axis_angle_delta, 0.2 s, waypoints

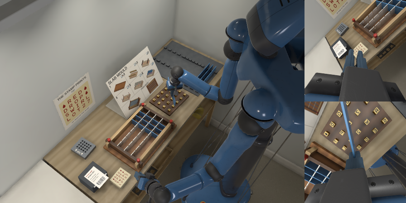R 352 -320 146, 4 -10 -99, -97 -22 -2, 3. L 542 290 251, 49 -66 -57, -82 -14 -55, 10. Base. Camera 484 873 1580, 0 -62 -79, -100 -2 2

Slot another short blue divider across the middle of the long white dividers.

right position: 2.9 4.5 -0.1; rotation: 0.00 0.00 1.00 7.0; gripper: 0.0
left position: 0.0 0.0 0.0
base: 0.0 0.0 0.0
